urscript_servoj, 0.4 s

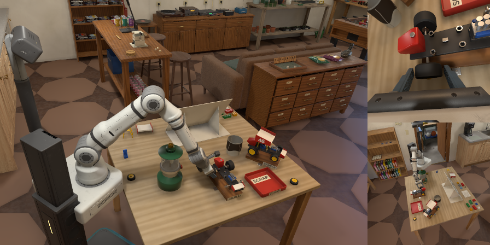R joints 53 43 109 -87 -23 77, 493 -439 84, 58 -13 -80, -53 -81 -25, 67. Torso joints 533. Base. Camera -616 -899 1148, 73 43 -54, 53 -85 5
servoj([0.9335, 0.7499, 1.8985, -1.5135, -0.4019, 1.3389])
rq_move(99)
set_torso([0.533])
set_base([0.000, 0.000, 0.0000])

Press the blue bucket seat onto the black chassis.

servoj([0.9386, 0.7353, 1.9099, -1.5307, -0.4049, 1.3531])
